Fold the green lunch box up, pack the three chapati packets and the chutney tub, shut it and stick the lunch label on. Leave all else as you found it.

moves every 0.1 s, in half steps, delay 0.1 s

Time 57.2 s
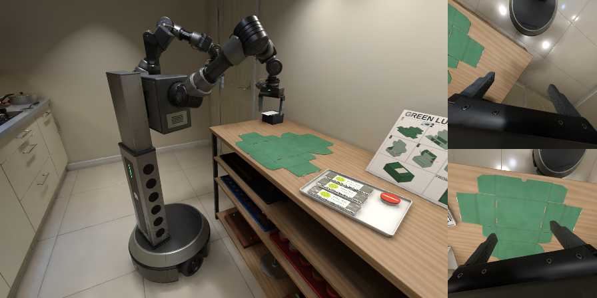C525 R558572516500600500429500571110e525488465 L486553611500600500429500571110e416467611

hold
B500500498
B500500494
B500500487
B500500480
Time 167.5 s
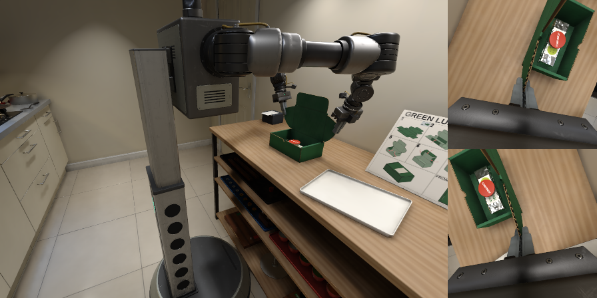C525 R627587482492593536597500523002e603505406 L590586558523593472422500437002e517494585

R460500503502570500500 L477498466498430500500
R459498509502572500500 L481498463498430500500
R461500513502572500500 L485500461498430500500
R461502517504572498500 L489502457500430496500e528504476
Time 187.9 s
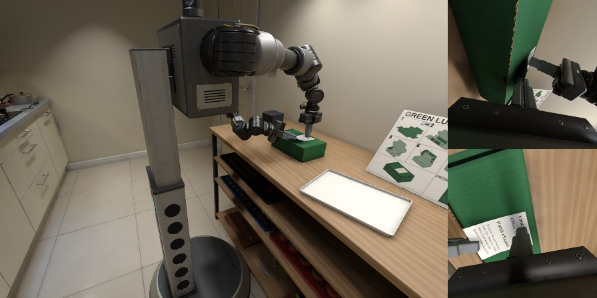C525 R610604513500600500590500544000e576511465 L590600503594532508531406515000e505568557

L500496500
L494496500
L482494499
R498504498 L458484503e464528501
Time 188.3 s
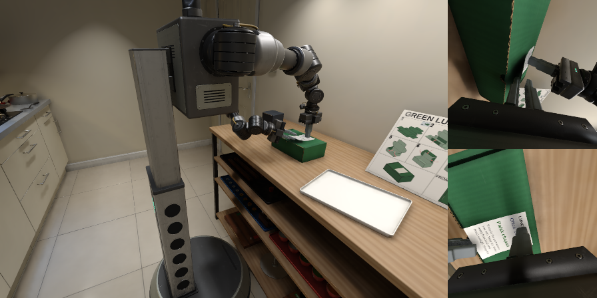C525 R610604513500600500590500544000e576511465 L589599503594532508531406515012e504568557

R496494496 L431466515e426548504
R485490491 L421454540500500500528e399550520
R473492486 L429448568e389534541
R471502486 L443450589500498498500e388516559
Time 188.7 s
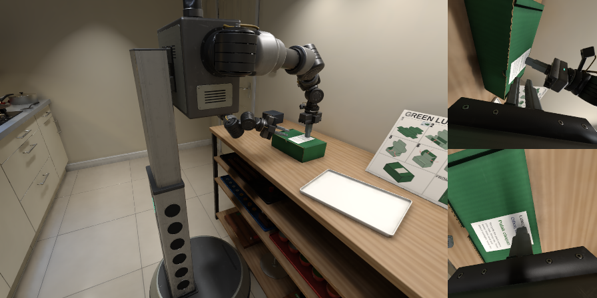C525 R608604512500600500590500544000e579508462 L577593508594533508532406515012e488576561

R481514491 L451450598e401490574
R494516498 L456452602
R500510500 L458452604
R500502500 L463458591
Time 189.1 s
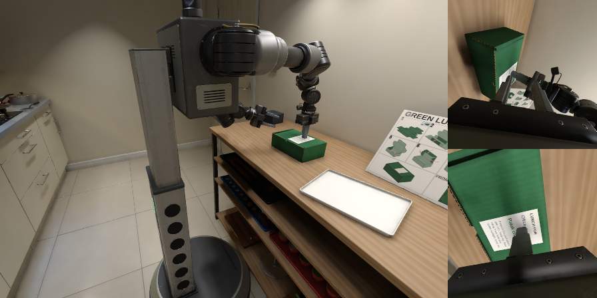C525 R605605510501600500590499544000e581508460 L568584524594533509531406515040e475574572

R496492498 L472468572
R485488493 L483480545
R475492486 L492490521
R473502484 L496496502
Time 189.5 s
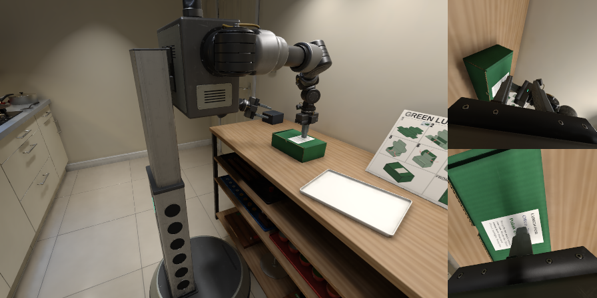C525 R603604510500600500590500544000e583506457 L562578539594532509531406515040e465561588

R483514489
R496518496
hold
R498502500
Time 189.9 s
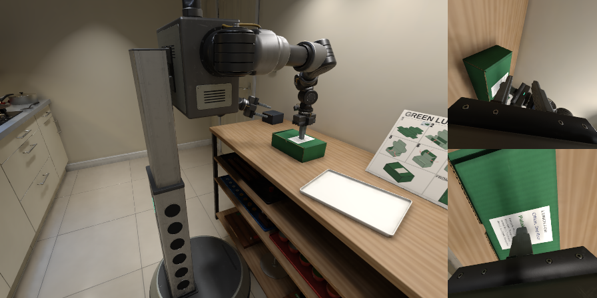C525 R600605508500600500590500544000e584506456 L562577539594532509531406515040e465561588

R494492498
R485488493
R475490486
R471502484
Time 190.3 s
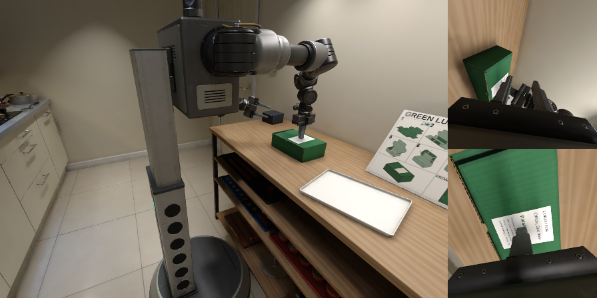C525 R599604508500600500590500545000e585505455 L562577539594532509531406515040e465561588

R481514489
R494518496
hold
R500502500
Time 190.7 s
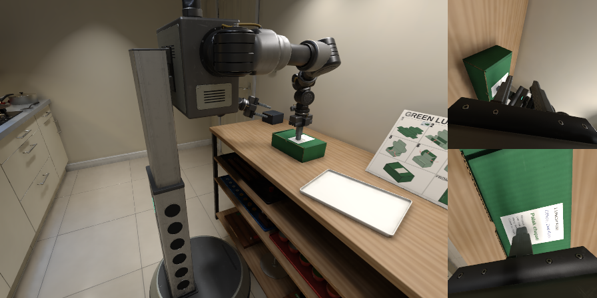C525 R595605506500600500590500544000e586506453 L562577539594532509531406515040e465561588

R496490498
R488486495
R475490488
R471504484
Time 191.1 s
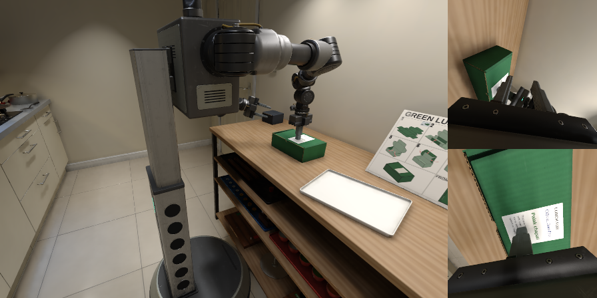C525 R594604505500600500590500544000e587504452 L562577539594532509531406515040e465561588

R481516489
R494518496
R500512500
hold
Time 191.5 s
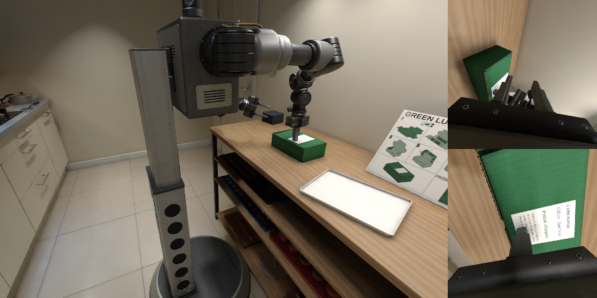C525 R590605503500600500590500544000e588505450 L562577539594532509531406515040e465561588

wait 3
L502502502
hold
hold
L502500502
hold
hold
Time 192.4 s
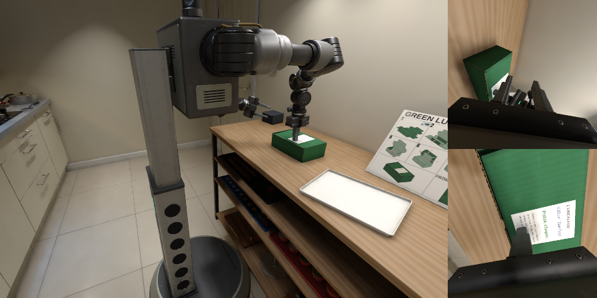C525 R590605503500600500590500544000e588505450 L562577539594532509531406515040e465561588

R507464491
R514422477500500500540
R534406449
R544426420
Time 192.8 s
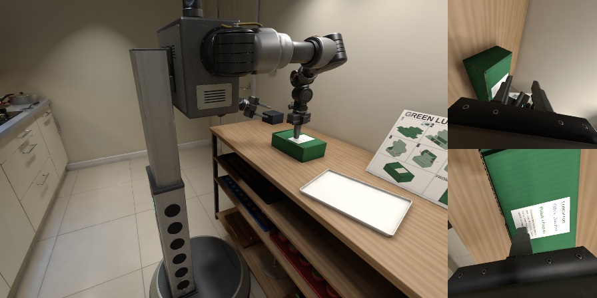C525 R592599502501600500590499544000e590500447 L562578540594532509531406515040e465561588

R557446403
R562454399
R562460397
R559462403e519460410
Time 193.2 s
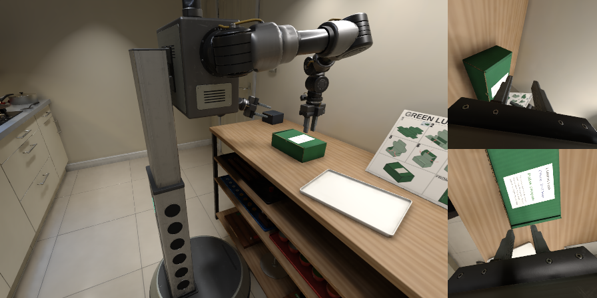C525 R602586485501600501590499544040e597490430 L562577539594532509531406515040e465561589

R548468418
R535474439
R517488467
hold
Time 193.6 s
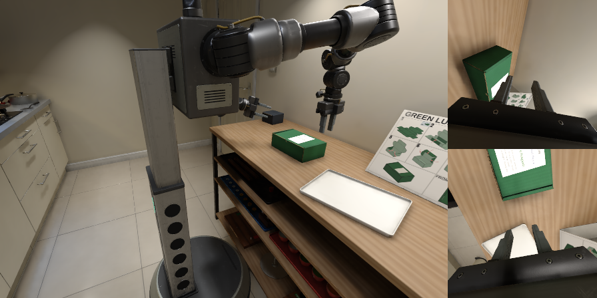C525 R611580468500600501590499544040e600484414 L562577539594532509531406515040e465561589

R502500500
hold
hold
hold
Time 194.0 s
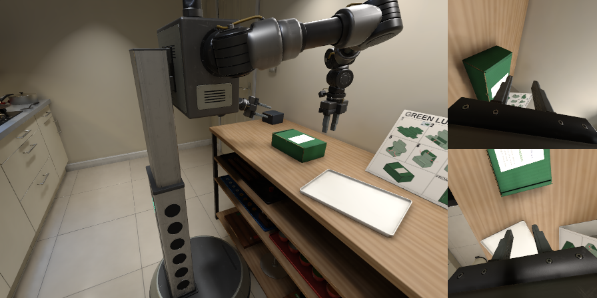C525 R612579467500600500590500544040e600483413 L562577540594532509531406515040e465561588

hold
hold
hold
hold
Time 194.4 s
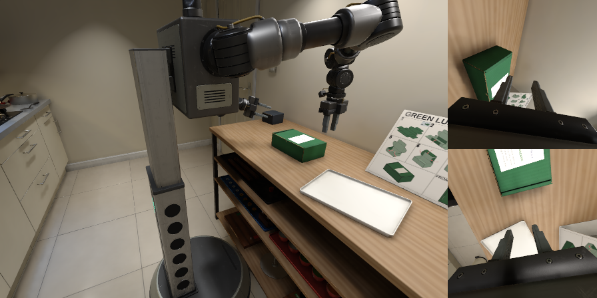C525 R612579467500600500590500544040e600483413 L562577539594532509531406515040e465561588

hold
hold
hold
hold
